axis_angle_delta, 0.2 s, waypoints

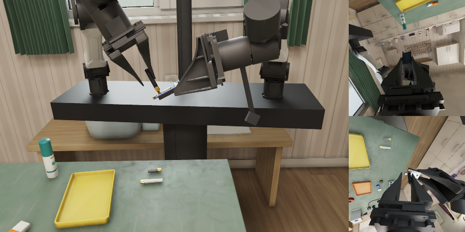R 442 -17 236, 11 51 -86, -38 82 44, 24. L 452 53 213, 8 -97 -23, 99 5 15, 25. Camera 1003 135 410, -90 -16 -41, -16 99 -4

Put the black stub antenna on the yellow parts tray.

right position: -0.6 0.1 0.0; rotation: 0.10 0.54 -0.84 25.3; gripper: 2.4
left position: -0.1 0.0 0.0; rotation: 0.35 0.94 0.03 0.1; gripper: 2.3
